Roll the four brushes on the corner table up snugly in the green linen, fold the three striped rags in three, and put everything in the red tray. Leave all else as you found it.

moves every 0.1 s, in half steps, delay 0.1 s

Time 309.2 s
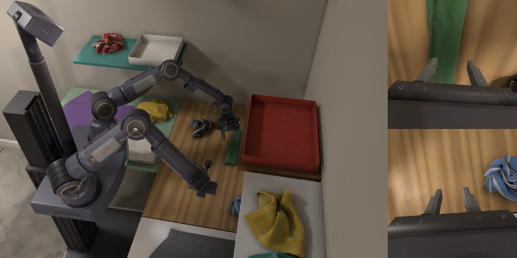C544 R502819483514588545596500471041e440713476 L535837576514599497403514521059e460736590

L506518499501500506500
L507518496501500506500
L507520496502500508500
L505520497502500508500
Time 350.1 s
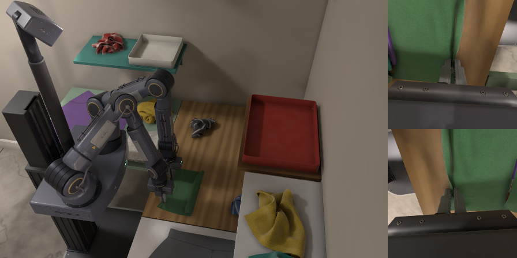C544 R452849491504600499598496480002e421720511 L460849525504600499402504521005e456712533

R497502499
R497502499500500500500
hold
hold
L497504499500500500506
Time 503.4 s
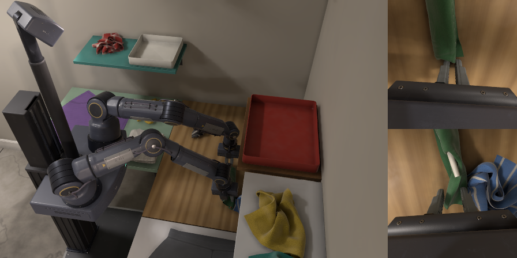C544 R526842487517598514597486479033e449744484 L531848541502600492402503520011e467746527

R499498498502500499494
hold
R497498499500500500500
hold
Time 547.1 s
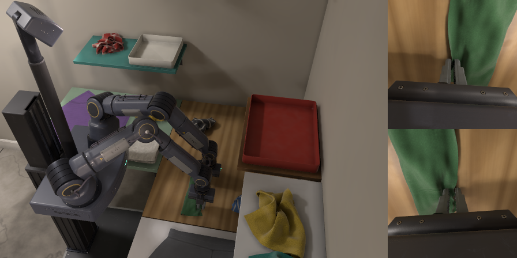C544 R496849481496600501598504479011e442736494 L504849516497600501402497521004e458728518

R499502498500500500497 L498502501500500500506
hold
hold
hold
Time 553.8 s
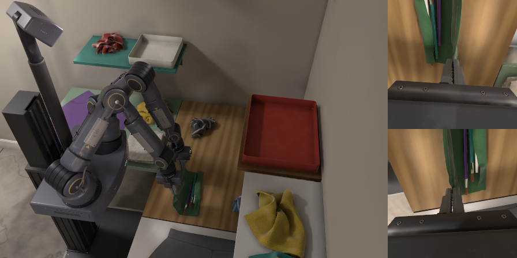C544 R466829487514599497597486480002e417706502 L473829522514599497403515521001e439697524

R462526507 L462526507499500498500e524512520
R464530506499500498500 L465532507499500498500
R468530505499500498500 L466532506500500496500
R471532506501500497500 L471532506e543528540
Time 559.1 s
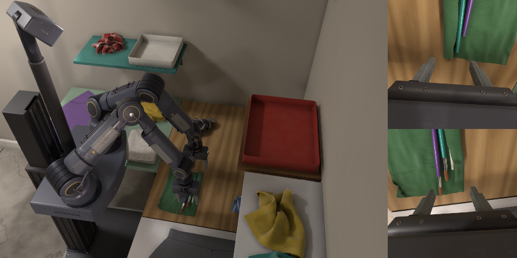C544 R482834478506600499598494479070e431715496 L492834527507600499402507521069e448708521

R490522522500500496496 L477520477499500491488e503502505
R488526526500500496500 L471524471497500488500
R490524522500500496500 L474522473495500489500
R492514514 L483514484e507504508
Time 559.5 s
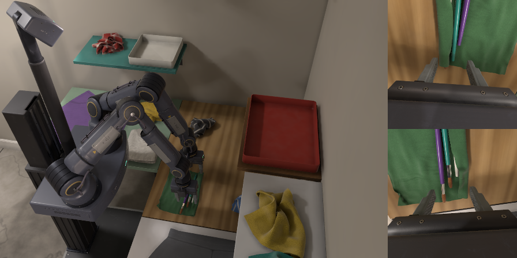C544 R480839483509600498597491479066e430717498 L488838523513599497403514521057e448708522

R496504505499500498500 Le506502510
R498500501 L498500497500500500494e506502510
R494508509499500498500 L489506490500500496500e505504504
R492518517500500496500 L480516482499500491500e506508499
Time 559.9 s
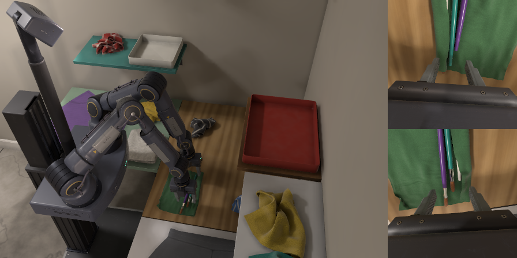C544 R480840484510599498597489479066e430718500 L486840521515599497403515521051e450708524

R492520517500500496497 L480520482
R495514508 L492514491
R498510501 L499510498499500498500
R499510498 L498510501
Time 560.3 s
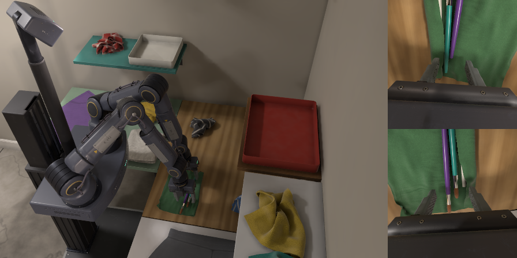C544 R479844487512599497597487479063e430720502 L484843518519598496404519521051e451710523

R499510498 L497510499
R497510499 L497510499
R498510501 L497510499
R498510501 L500510500
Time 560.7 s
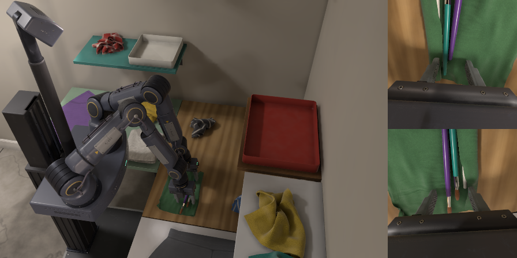C544 R479847487512599497597488479063e431722502 L483846519519598496404519521051e452712524

R499506498 L500506500
R497504499
R497504499501500502504 L497500499500500500504
L499500498
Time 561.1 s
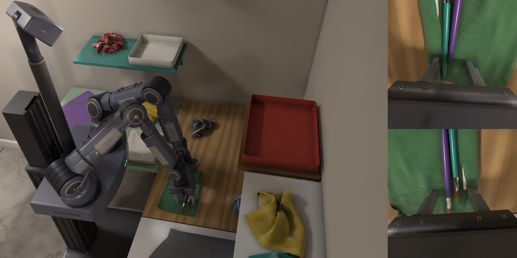C544 R479847487513599497597487479063e432723501 L484847519519598496404519520051e453714524

R497504499 L502500499501500502500
R499504498
R499504498499500503500
hold
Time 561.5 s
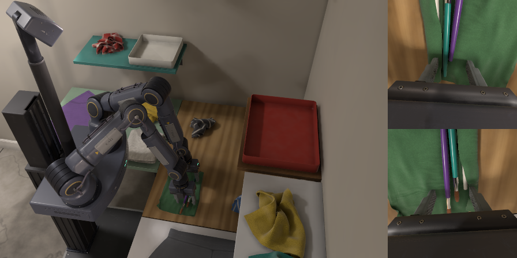C544 R479847487513599498597487479067e432723501 L484847518518598496404518521055e453714523

R499504498499500503503 L500500500500500500504
L502500499
R501504497502500503504 L502500499501500502504
R499498498500500500500 L499498498500500500500
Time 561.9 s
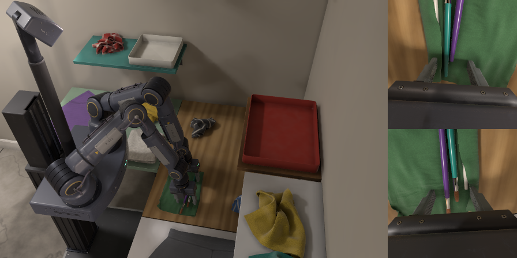C544 R479847487512599497597488479073e432723502 L484847518518598496404518521063e453714523

R497498499 L497498499
hold
hold
R497500499
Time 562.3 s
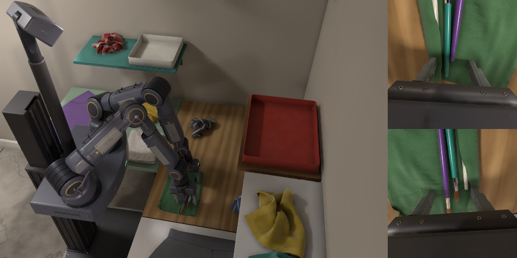C544 R480847487512599497597488479074e432723502 L484847518517598496404518521063e453714523

hold
hold
hold
hold
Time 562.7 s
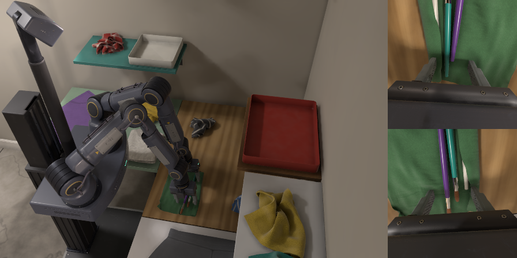C544 R479847487512599497597488479074e432723502 L484847518517598496404518521063e453714523

R497488499500500500497 L498488501501500502497e498492504
R496476498e497480490 L498476501502500503500e489484502
R498466497 L498468501500500504500e482478494
R498462492500500500496 L499464503500500504500e480478494
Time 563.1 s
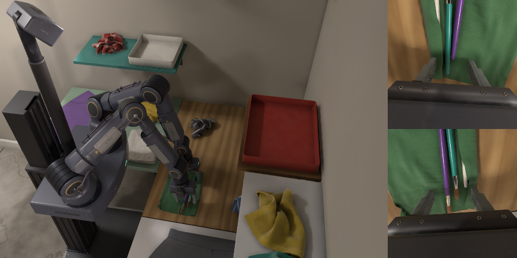C544 R479844487512599497597488479070e431721501 L484844519516599497403516521060e452712523

R494454483501500502500 L503460512501500506497e481474500
R492448472 L506458525502500508495e481476504
R494446464501500502500 L510458532501500506500e484478505
R492452463 L511462533501500506500e486482504
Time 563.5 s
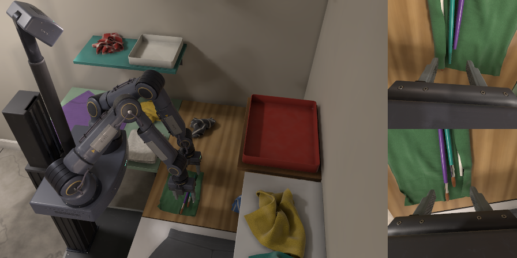C544 R478834482511599498597489479069e428714498 L485836522511599498403511521055e448706523

R494470475 L506476522e494492501
R497488490
hold
hold
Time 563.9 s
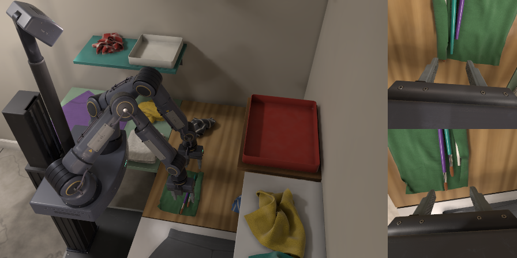C544 R478829478511599498597489479069e427708495 L487832526509600498403509521055e446703524

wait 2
R498500501
R501504506503498498500
R508512514509496495500
R515518521513494490500e521504473
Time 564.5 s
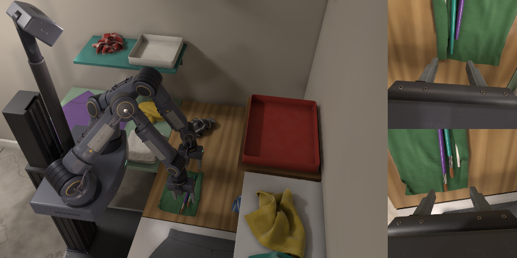C544 R478830479512599499597489480069e427708494 L487832526509600498403509521055e446703524

R521522531515494486500
R526522536515494482500
R534520533515496479500e539506437
R537516527513498476500e539508430
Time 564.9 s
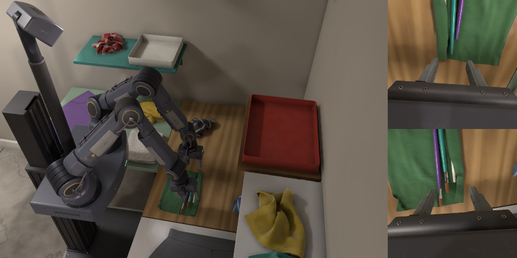C544 R484835486522597510596480483069e432709487 L487832526509600498403509521055e446703524

R535510516509502476500e537508419
R528504504502508480500e535510411
R521500492494510487500e532512406
R512494481489510493500e525512406
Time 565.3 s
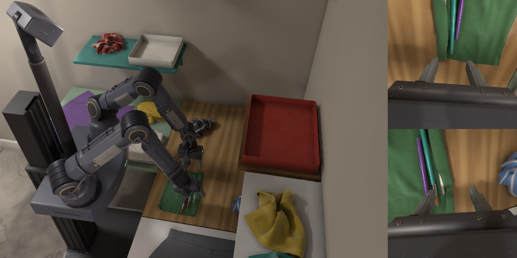C544 R491837488537592513592466478069e440711471 L487832526509600498403509521055e445703524

R494492471488510503500e518514407
R481488469487510510500e511514409
R469484472487506517500e506514417
R461482474488502523500e502514422
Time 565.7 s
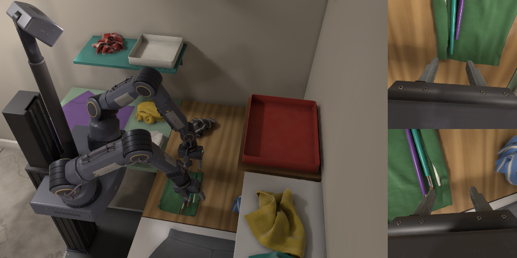C544 R489835483534594502591467475069e444713451 L487832526509600498403509521055e446703524

R457480479492498526500e498512431
R458480485497496525500e495512442
R464478491499494522500e494510452
R472482496500496516500e495508465
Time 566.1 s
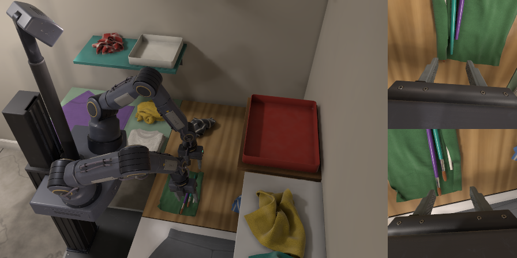C544 R481831479517599498596483477069e443715437 L487832526509600498403509521055e446703524

R480488498499496510500e499506482
R490496499500498504500
hold
hold
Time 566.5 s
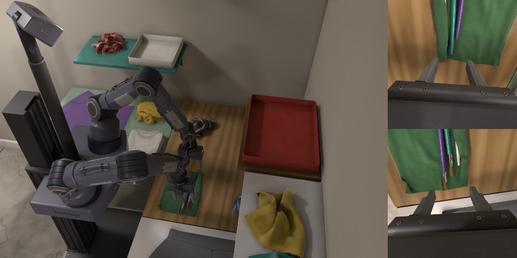C544 R478829478510599498597490479069e442716432 L487832526509600498403509521055e446703524

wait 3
L499500498
L503502493496500498500
L508504483491502494500
L515508475488504491500e514506519
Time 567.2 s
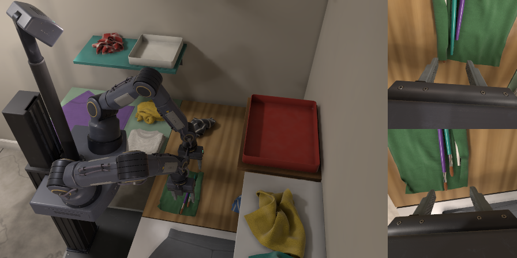C544 R478829478510599498597490479069e442716431 L487832525509600497403510521055e446704524

L518510468486504488500e518510522
L525508464482504483500e521510534
L531504467483502480500e525510546
L536502474487500478500e527512552
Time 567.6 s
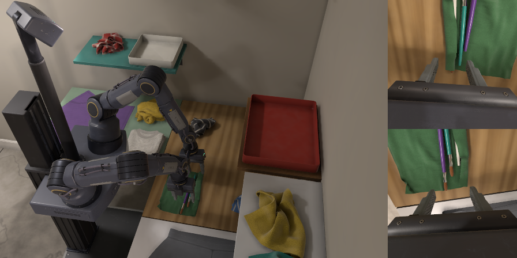C544 R478829478510599498597490479069e442716431 L491834519518597487405521522055e449705530

L536498483492498479500
L534498494498494480500
L527496507504492484500e523518568
L517496520508490490500e520518572
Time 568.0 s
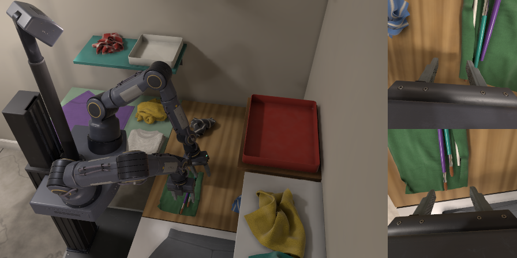C544 R478829478510599498597490479069e442716432 L499835515533593481408536519055e454707541

L502498529512490500500e514516569
L489498532513492506500e510516566
L475498532516496514500e508516563
L465496528514500519500e505514558
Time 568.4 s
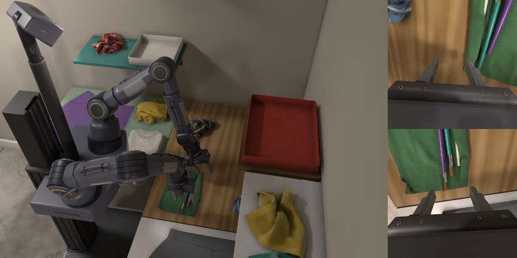C544 R478829478510599498597490479069e442716431 L501834520535593491408536515055e457711556

L460494522509502523500e502514553
L455492515505502523500e499512548
L457490510504504521500e499512540
L464492506502506520500
